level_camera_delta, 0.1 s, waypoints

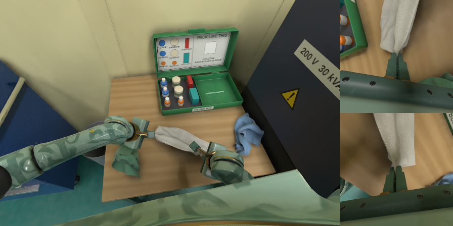R 141 601 198, -4 90 44, 35 -40 85, 2. L -84 604 294, 41 85 34, -33 49 -81, 2. Base. Head -11 56. Camera 660, 0 83 56, 100 0 0

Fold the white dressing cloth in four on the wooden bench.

R490524475500500500502 L490524474499500500498 B500500500 E505499
